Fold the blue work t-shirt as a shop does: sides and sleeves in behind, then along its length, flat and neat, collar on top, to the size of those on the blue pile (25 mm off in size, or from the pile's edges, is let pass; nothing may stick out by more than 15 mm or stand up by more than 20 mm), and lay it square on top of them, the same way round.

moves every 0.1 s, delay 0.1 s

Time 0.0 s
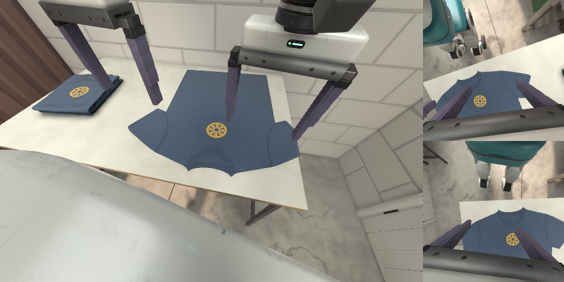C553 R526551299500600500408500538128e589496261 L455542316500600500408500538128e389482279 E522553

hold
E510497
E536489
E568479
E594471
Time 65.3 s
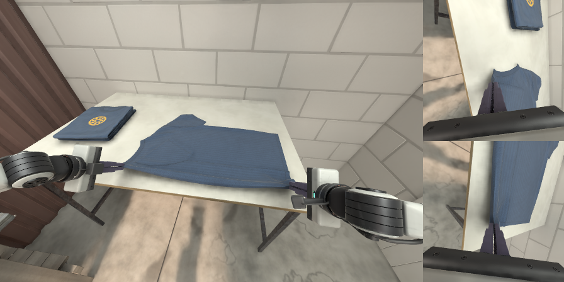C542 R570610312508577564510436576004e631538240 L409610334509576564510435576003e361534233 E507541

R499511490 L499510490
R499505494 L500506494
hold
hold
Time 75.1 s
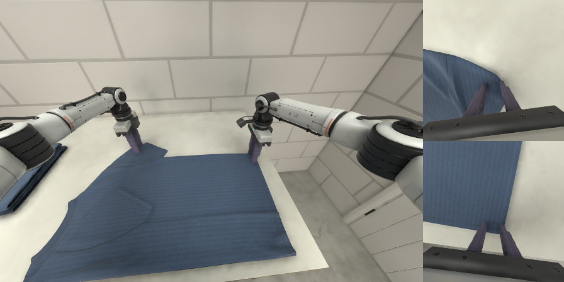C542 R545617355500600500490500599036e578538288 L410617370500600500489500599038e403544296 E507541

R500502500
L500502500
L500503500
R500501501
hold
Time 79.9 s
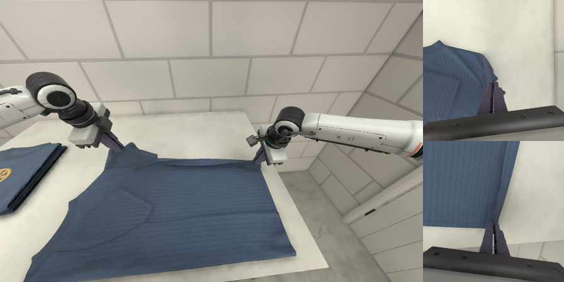C542 R547610342496594534491466593005e607531274 L413588339496594535491465593005e368536259 E507541

R501499492507499501500 L502490474506500500500
R500498492506499501500 L503492474506500500500
R500499493505500500500 L502495478505500500500
R500500495504500500500 L501497484503500500500
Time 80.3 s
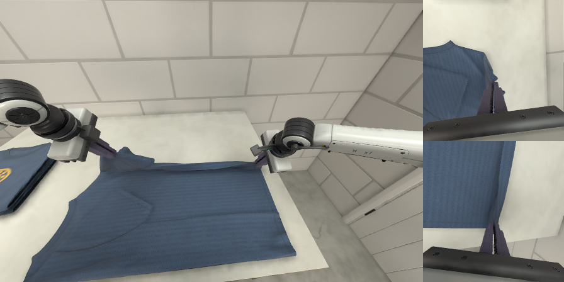C542 R547609339495590543490457590005e611532270 L414584328496590544491456589005e363534247 E507541

L501499491501500500500
hold
R500500500
hold
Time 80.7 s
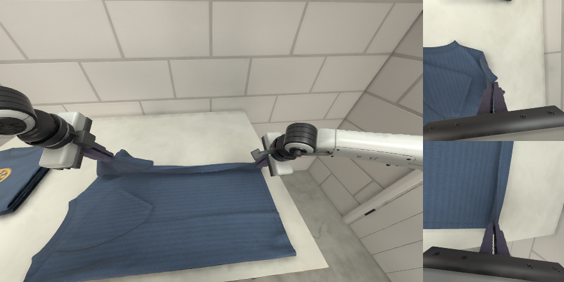C542 R547609338495589544490455589005e612532269 L414584326495589545491455589005e363534244 E507541

hold
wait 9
R501500501 L500500501 B499500500
R501500502 L500500502 B498500500
R501500503 L500499503 B497500500
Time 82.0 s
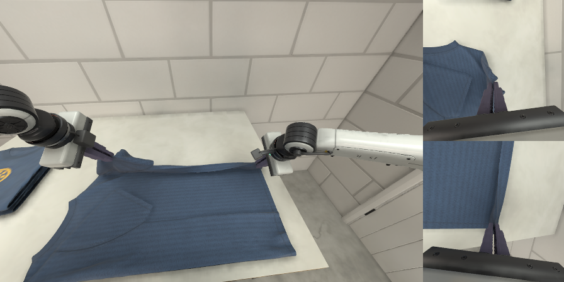C542 R547609339495589544490455589005e612532269 L414584326496590544491455589005e363534245 E507541

R500500505 L500499505 B495500500
R501500506 L501500506 B494500500
R501500507 L501500507 B493500500
R501500509 L501500509 B491500500
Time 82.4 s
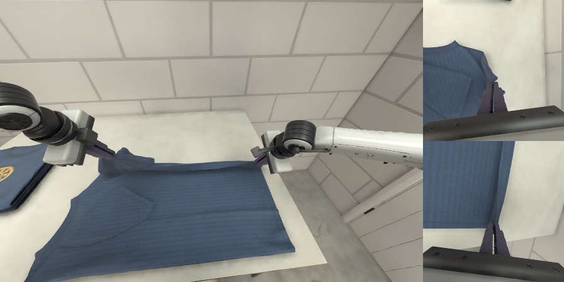C542 R547609341495589544490455589005e611532270 L414584329496590544491456589005e364534247 E507541

R501500510 L501500510 B490500500
R501499510501501500500e495496504 L501500510 B489500500
R502500512e495497504 L502500512e503500511 B488500501
R502500513 L502499513501500500500e502498510 B487500501
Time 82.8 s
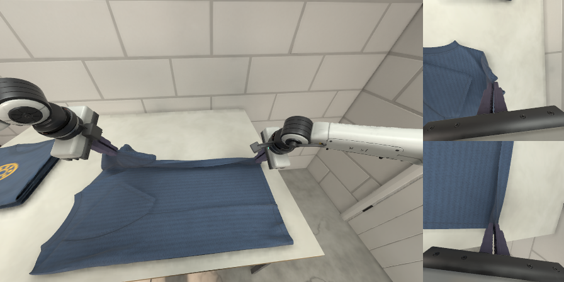C542 R548609346495589545491455589005e609531271 L415584333496590544491456589005e365535251 E507541

R502500514 L502499514e503498511 B486500500
R502500514 L501500514 B486500500
R501499515 L502500515 B485500500
R501500515 L502500516 B484500500
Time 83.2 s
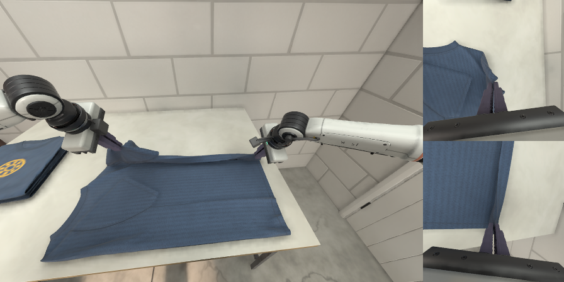C542 R548609352495589545491455589005e607532274 L416584340496589545491455589005e367535256 E507541

R502500516 L502500516 B484500500
R502500516 L502500516 B484500500
R502500516 L502500516 B484500500
R503500516 L502499516 B483500500
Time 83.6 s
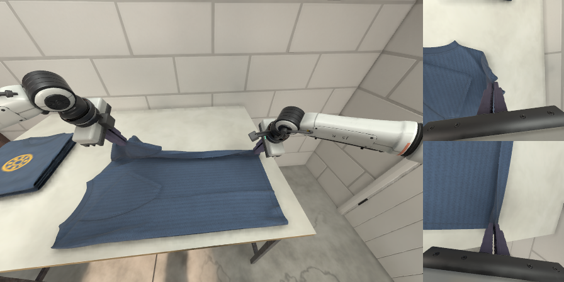C542 R549609359495589545491455589005e603533276 L417584347496589545491455589005e369536262 E507541

R502500516 L502499516 B483500500
R502500516 L501500516 B484500500
R502499517 L502500516 B484500501
R502500516 L502500516 B484500501
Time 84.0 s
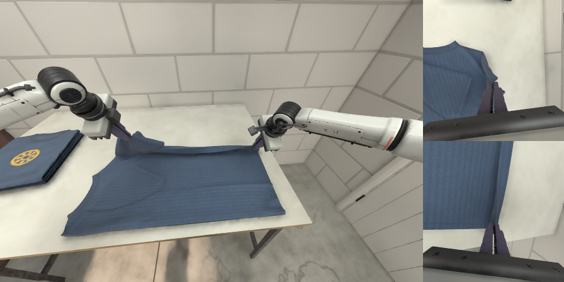C542 R550609367495589545491455589005e599534279 L417584354496589545491455589005e372536267 E507541

R501500515 L502500515 B485500500
R502500514 L502500514 B486500500
R502500513 L501500513 B486500500
R502500512 L501499512 B487500500
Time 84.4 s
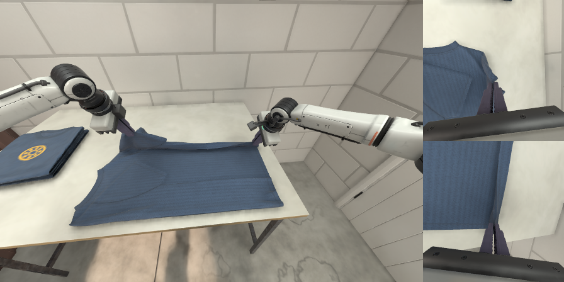C542 R551609373495589545491455589005e595535281 L418584360496589544491455589005e375537272 E507541

R501499511 L501499512 B488500500
R501500511 L502500511 B490500500
R501500510 L501500510 B491500500
R501500509 L501500508 B492500500
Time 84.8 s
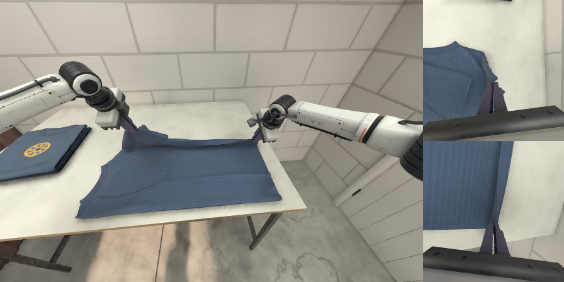C542 R552609378495589545491455589005e592536283 L419584365496589545491455589005e378537275 E507541

R501500507 L501500507 B492500500
R501500505 L501500506 B494500500
R501500504 L500500504 B496500500
R500500503 L500500503 B497500500
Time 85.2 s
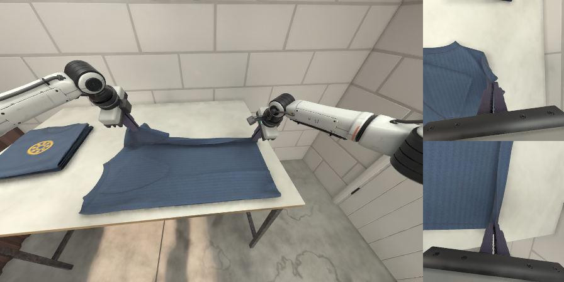C541 R552609380495589545491455589005e589537284 L419584367496589545491455589005e379537277 E507541

R500501502 L500500502
hold
hold
R500500500
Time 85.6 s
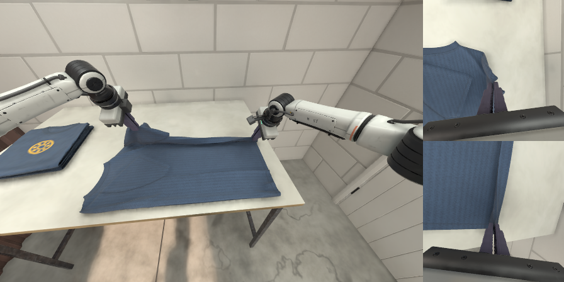C542 R552609381495589545491455589005e589537284 L419584368496589545491455589005e379537277 E507541

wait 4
L500500499
R500500498501500500500 L501501495501500500500
R501500497503500500500 L502502489502500500500
R502499495504500500500 L504503482503500500500
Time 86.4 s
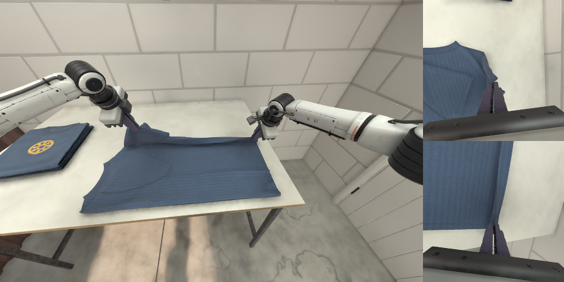C542 R552609380495589546491454588005e591537283 L419584366496589546491454588005e378537275 E507541

R502499493505500501500 L505505477504500501500
R502499493505500501500 L505508476504500501500
R502500493505500501500 L504509477503500500500
R501500494505500501500 L504510478503500500500
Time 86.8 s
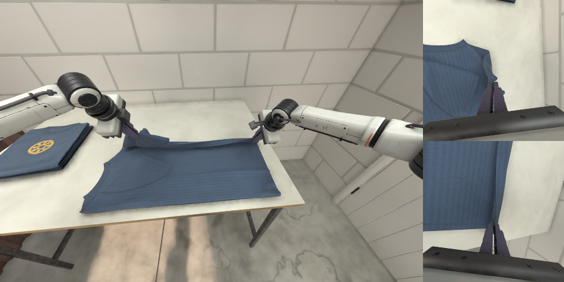C542 R553609377495585552491447585005e598537280 L421587357495586551491449585005e372538268 E507541

R501500494505500500500 L503510478504500500500
R501501494505500500500 L503512479503500500500
R501501494505500501500 L502513480503500500500
R501502495504500501500 L502516482503500501500
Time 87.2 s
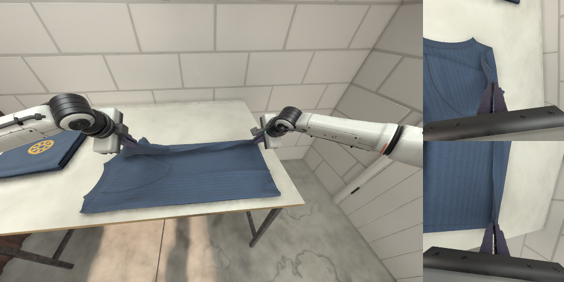C542 R553609375494580559492441580005e603537277 L423592347494583556491444582005e369539260 E507541

R500503495504500500500 L502517482503500501500
R500504495505500500500 L502518482503501500500
R501503495505500501500 L502519482503501500500
R501502495504500501500 L502518483503500500500
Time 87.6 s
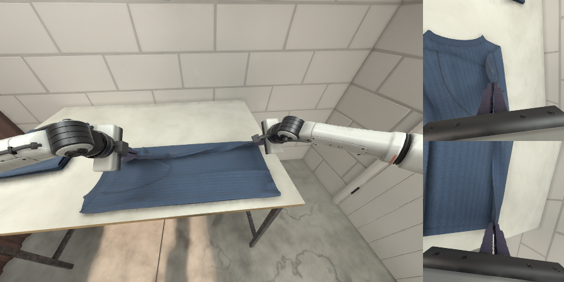C542 R553610372493576565492435576005e606539274 L423599339494580560492440580005e366540255 E507541

R500503496504500500500 L502518483502500500500
R500504496504500500500 L502518483502500500500
R500504495503500500500 L502518483
R501503496502500500500 L502514487501500500500
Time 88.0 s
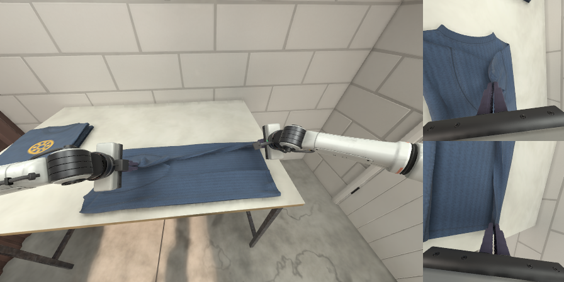C542 R554612370493572569493431572005e608541272 L424607332494578563492437577005e365541251 E507541

R501503497502500501500 L502510491501500500500
L501505495
R500500500500500500500 L500502498
R499500500
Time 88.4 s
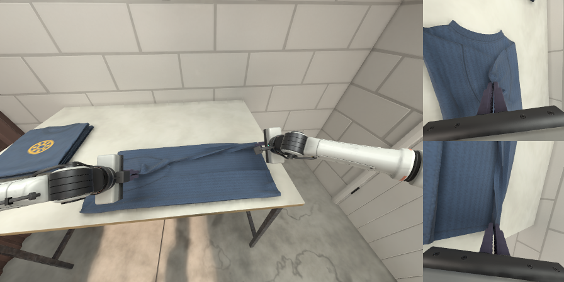C542 R554613369492571571493429570005e609542271 L425611328494577564492436576005e365541250 E507541

hold
hold
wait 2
R500500500501500500500
R501500498504500500500 L500501498502500501500
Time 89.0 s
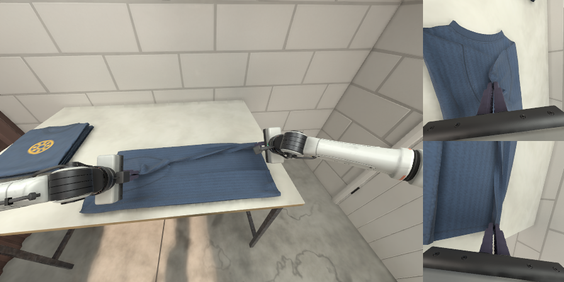C542 R554613369493571570493429570005e609542271 L425611328494577564492436577005e365541250 E507541

R501501496506500500500 L500502496
R501501495508500501500 L501503495502500500500
R500501496508500501500e506510492 L500502496503500500500
R500501497e503504496 L500501497
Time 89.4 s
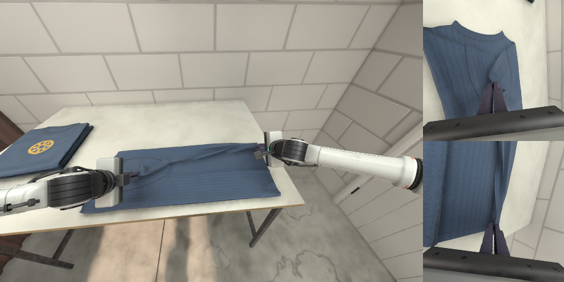C542 R554613368492564577493423563005e612547267 L425612327493575566493434575005e365542250 E507541

Re501500499
hold
hold
R500500500500500500517 L500500500500500500517
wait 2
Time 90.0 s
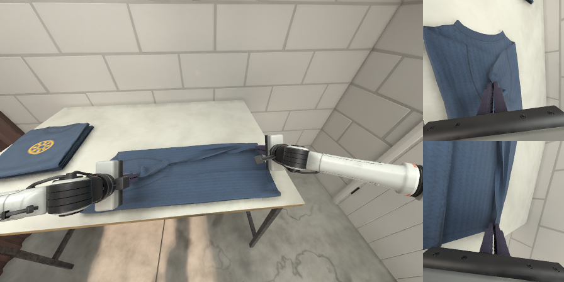C542 R554613367492562578494421562005e612547267 L425612326493574567493433574005e365542249 E507541

hold
hold
hold
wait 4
R501499495499500500500 L501499496497499500500
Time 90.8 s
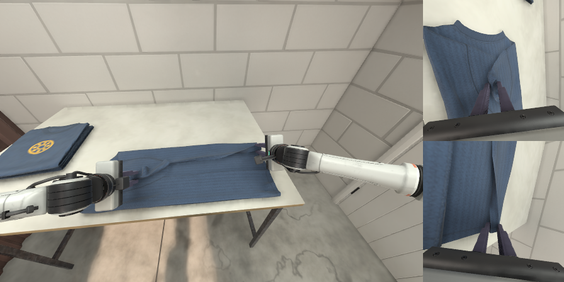C542 R554613367492562578494421562022e612547267 L425612326493574567493433574022e365542249 E507541

R503498489498500500504 L502497491493499500504
R505496485496501500500 L504493488489500499500
R506494483494500499506 L506490487486500498506
R507491484490499497500 L506487488486499498500
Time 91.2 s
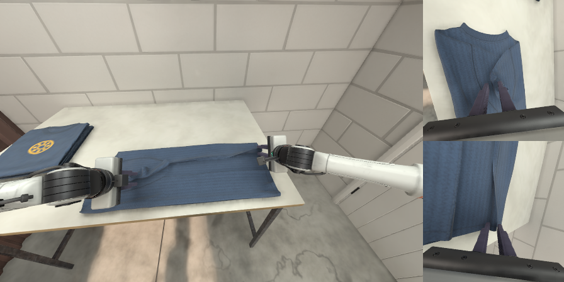C542 R556612361493566575493425566025e615544265 L427610322494583555491445583028e365540251 E507541

R507489486486498496504 L507485490487499499500
R505486487485497496500 L507484492488499499500
R505484487485496496500 L508483494488498498503
R505483486485496496500 L508482495488498498500
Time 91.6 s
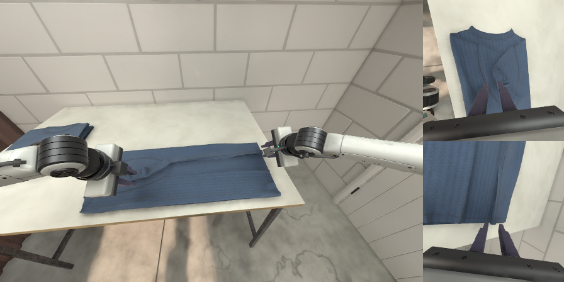C542 R559606355494581559486441580029e616533265 L430602318495592538488462592031e367540257 E507541

R505482486485496496500e495477504 L509482497489498498500e508494520
R504482484485495497500e494479504 L511483500490497498500e510495522
R504482483485494497503 L512483503491496499500
R503482482486493497500 L513483505492496499500
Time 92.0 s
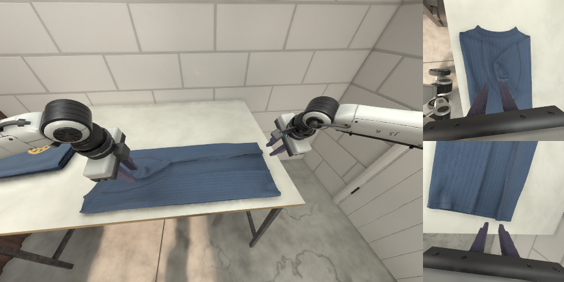C542 R561598348495592539477461589029e614524267 L434594318497597523483477596031e371538266 E507541

R503481481486493497505 L514484507492496498503
R503481480485493497500 L515484509492496498500
R503480480486493497500 L516484512492496499505
R503480479486493496500 L518484514492496499500
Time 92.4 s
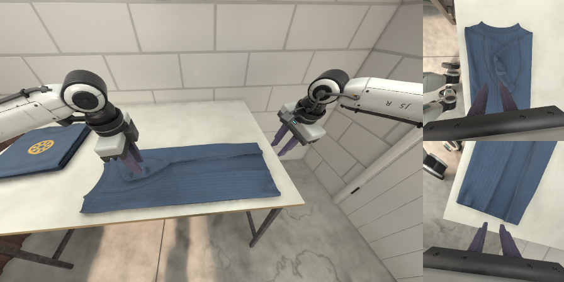C542 R562589340496598518466481592034e611520268 L441587322498599510477489597036e379537277 E507541

R502479479486493496500 L518485515492496499500
R502483482489495497500 L515488513493497499500
R501488487492496498500e496496502 L511491510496498499500e514491513
R501494493e496495502 L506496506e506492505
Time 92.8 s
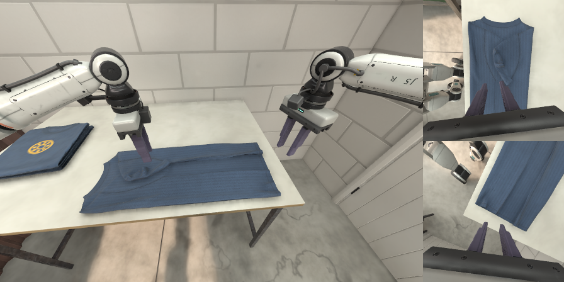C542 R563582332500600502457498590034e608516270 L448582327499600500473500596036e388534286 E507541

L502499502500500500500
hold
hold
hold
hold
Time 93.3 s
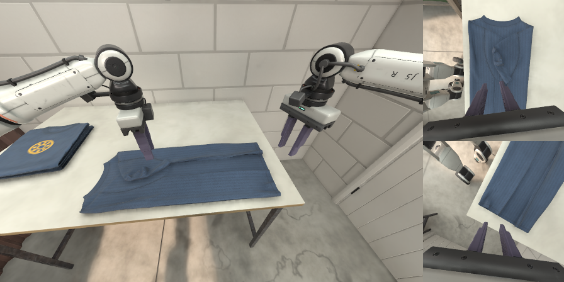C542 R563581331500600501457499590034e607515270 L448581328499600500473500596036e389533287 E507541

L496501503500503500500
R500500500499500500500 L493502507500507500504
L490504510500512500500
L488505512500515500507
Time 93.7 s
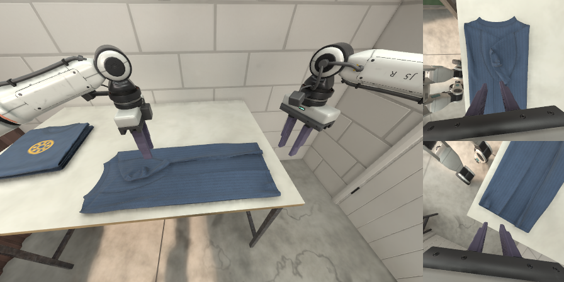C542 R563581331500600500457500590034e607515270 L445582330499600500483500599039e388534286 E507541

L487507512500516499500
L487508512500517499500
L487509512500517500500
L488509511501517500505
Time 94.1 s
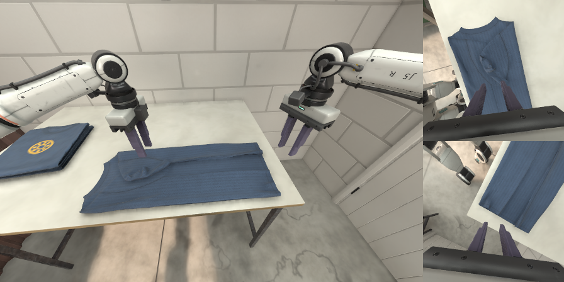C542 R563581331500600500457500590034e607515270 L440585336500600499508501600043e387535285 E507541

L488510510501516500500
L488511511500516500503
L489512511500517500500
L489513510501517500500
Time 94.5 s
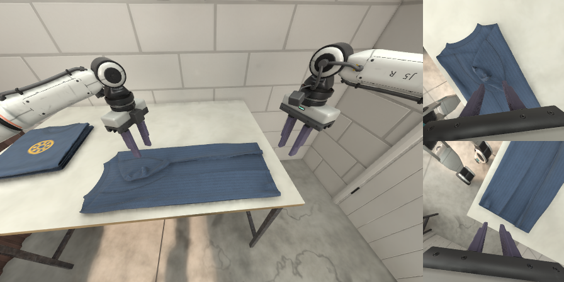C542 R563581331500600500457500590034e607515270 L435590340500600500530500595051e386537285 E507541

L489514509501516500500
L489514509500516500505
L490514509500517500500
L490515509500517500500
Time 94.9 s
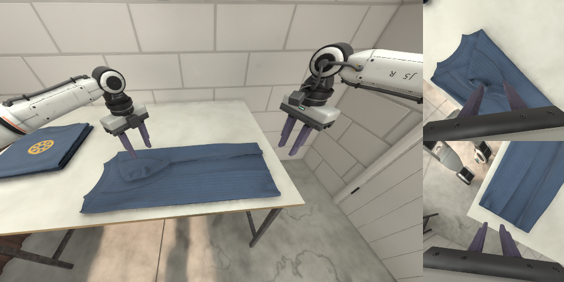C542 R563581331500600500457500590034e607515270 L430596344500600500556500583056e386539284 E507541

L490515509500516500500e500501500
L490515509501516500503
L490516508501517500500
L490519508500517500500
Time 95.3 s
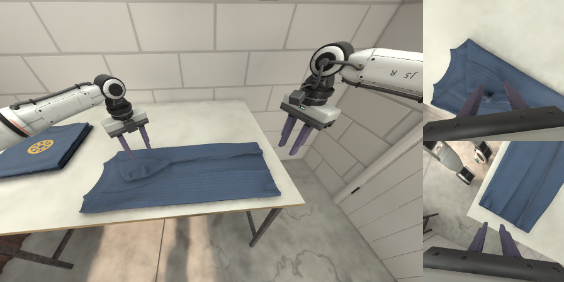C542 R563580331500600500457500590034e607515270 L425603348500600500575500566059e386540284 E507541

L492521507500516500500
L495522504501514500500
L500520498501509500500
L503516492
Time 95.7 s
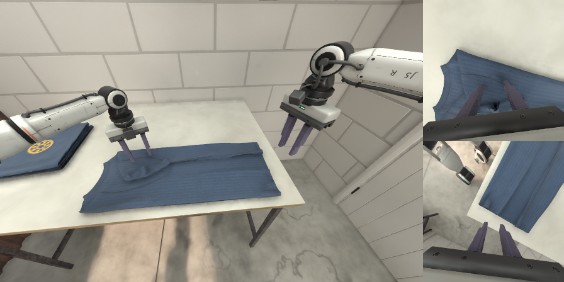C542 R563580331500600500457500590034e607515270 L423612349500600500587500550059e386544284 E507541

L503508494
hold
hold
L502500497
L503500494
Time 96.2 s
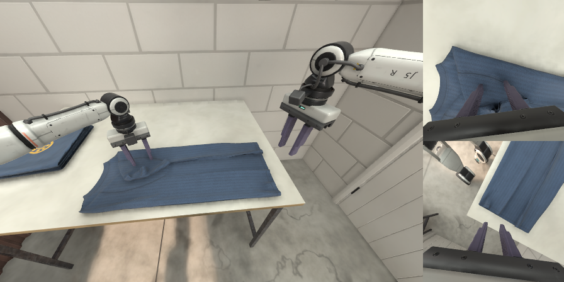C542 R563581331500600500457500590034e607515270 L424614348500600500587500550059e385544283 E507541

L505500491
L507500489
L507500488
L507500487
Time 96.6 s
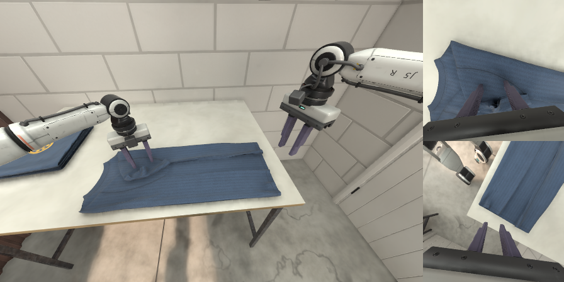C542 R563581331500600500457500590034e607515270 L427614344500600501587499550059e383545281 E507541

L507500487
L508500487
L507500487
L507500487
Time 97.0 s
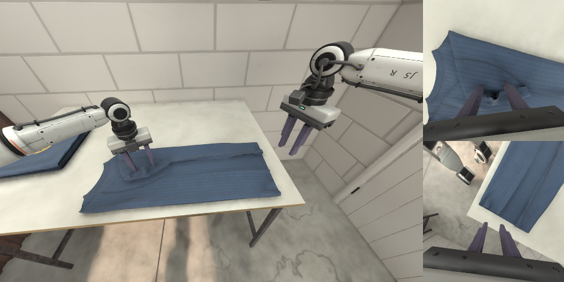C542 R563581331500600500457500590034e607515270 L430614339500600501587499550059e382545280 E507541

L507500488499500500500
L508500488
L508500487
L507500487e497496497
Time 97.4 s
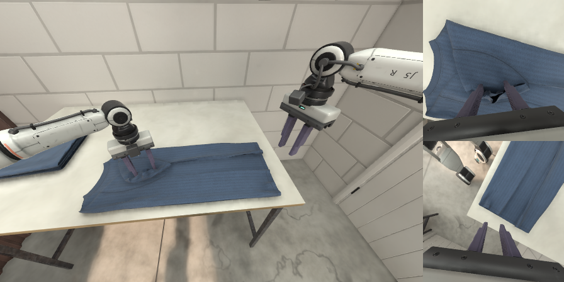C542 R563581331500600500457500590034e607515270 L433614333500600500587500550059e381545278 E507541

L507500487
L507499488
L507500487
L507500488
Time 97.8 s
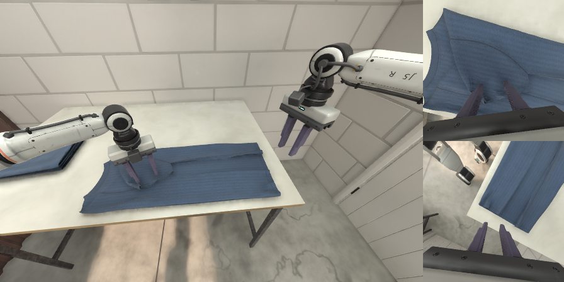C542 R563581331500600500457500590034e607515270 L436615327500600500587500550059e380544277 E507541

L508500488
L508500487
L507500487
L507500487
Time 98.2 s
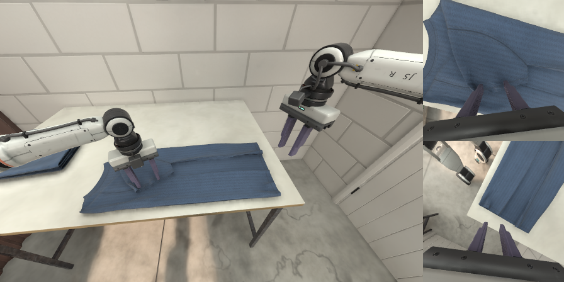C542 R563581331500600500457500590034e607515270 L440615321500600500587500550059e379545276 E507541

L507500487
L507500488
L506500490
L504501493
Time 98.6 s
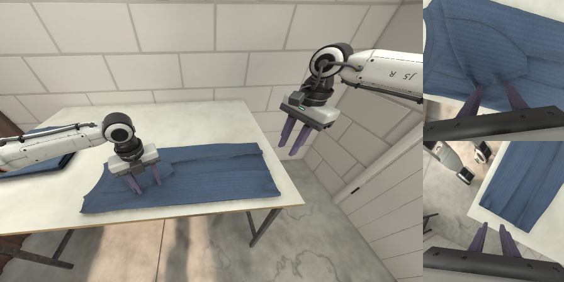C542 R563581331500600500457500590034e607515270 L443615316500600500587500550059e379545276 E507541

L502501496
L501500499
hold
hold
hold
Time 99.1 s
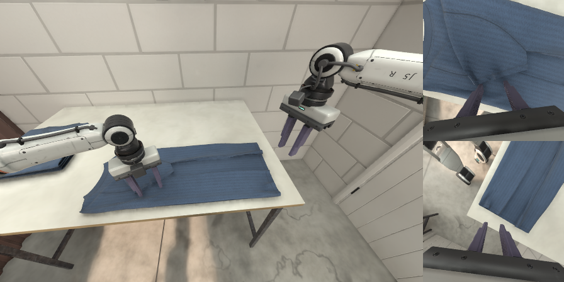C542 R563581331500600500457500590034e607515270 L444615315500600500587500550059e379545276 E507541

R497501499500504500503 L500495500
R494502498500508500500 L500489500
R490503496500512500500 L501482501
R487503495500515500500 L502478503500499500497
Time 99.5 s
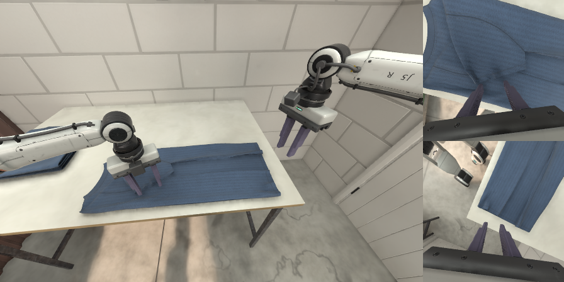C542 R560582330500600500467500594036e606515271 L444610315500600500587500550059e379544276 E507541

R486503494500517500500 L503478504
R485504494500517500500 L503481505500499500500
R484504495500517500500 L504484506500499500500
R483504495500517500500 L504487506500498500500
